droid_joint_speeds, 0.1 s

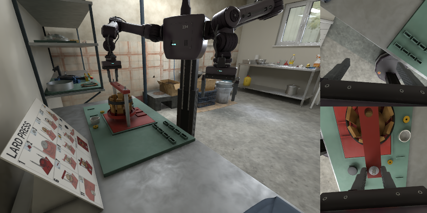R joints 117 62 -127 107 -74 8 -108, 450 -328 263, 0 0 -100, 87 -50 0, 33. L joints 112 53 -124 93 -73 12 128, 505 330 265, 0 0 -100, 0 -100 0, 110. Torso joints 862. Base. Camera 1145 410 451, -81 -45 -36, -49 87 0

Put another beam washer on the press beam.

[0.20, 0.15, 0.05, 0.08, -0.26, 0.07, 0.01, 0.63, 0.01, 0.01, 0.00, 0.02, 0.00, -0.01, 0.00, 0.00, 0.001, 0.000, 0.000, 0.00]
